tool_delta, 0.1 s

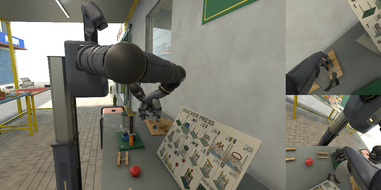R 35 215 625, 0 100 0, -90 0 43, 50, tips 15 14 125, 24 79 125, 6 79 126, -10 40 66, -21 39 59. L 56 317 947, 0 100 -1, -98 0 -20, 11, tips 17 -28 107, 18 -64 108, 7 -44 65, -10 -42 57, -21 -41 52. Base. Camera 466, 0 17 98, 100 -1 0

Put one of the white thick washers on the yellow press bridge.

R500500500500500500501t500500500i500500500m500500500r500500500l500500500 L510514483499501519489t500498498i501505498m500500500r500501500l500501501 B500500500
